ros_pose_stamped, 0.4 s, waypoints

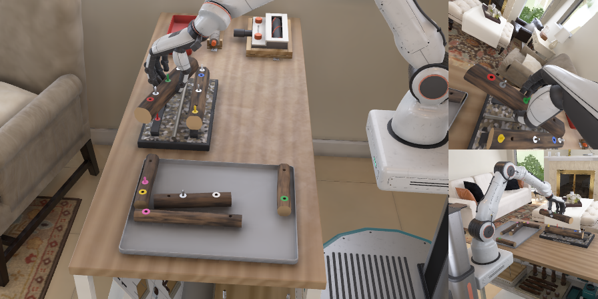R 788 -102 180, 6 -2 -100, 96 -27 6, 48, tips 22 32 176, 30 102 178, 5 102 178, -18 100 173, -40 100 156. Base. Camera 516 1390 1072, 5 -80 -60, -100 -8 2
pose: {position: {x: 0.7880, y: -0.1020, z: 0.1805}, orientation: {x: 0.796, y: 0.604, z: 0.017, w: 0.025}}
gripper: {position: 0.0479}
thumb: {thumb_x: 0.0224, thumb_y: 0.0324, thumb_z: 0.1764}
index: {index_x: 0.0296, index_y: 0.1016, index_z: 0.1778}
middle: {middle_x: 0.0053, middle_y: 0.1016, middle_z: 0.1775}
ring: {ring_x: -0.0178, ring_y: 0.1001, ring_z: 0.1730}
little: {little_x: -0.0396, little_y: 0.1004, little_z: 0.1555}
base: {forward: 0.0000, left: 0.0000, turn_left: 0.000}

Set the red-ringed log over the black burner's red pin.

pose: {position: {x: 0.8135, y: -0.1702, z: 0.1805}, orientation: {x: 0.744, y: 0.667, z: 0.023, w: 0.029}}
gripper: {position: 0.0337}
thumb: {thumb_x: 0.0214, thumb_y: 0.0693, thumb_z: 0.1654}
index: {index_x: 0.0287, index_y: 0.0813, index_z: 0.1728}
middle: {middle_x: 0.0060, middle_y: 0.0914, middle_z: 0.1750}
ring: {ring_x: -0.0171, ring_y: 0.0937, ring_z: 0.1714}
little: {little_x: -0.0395, little_y: 0.1008, little_z: 0.1555}
base: {forward: -0.0003, left: -0.0001, turn_left: 0.000}
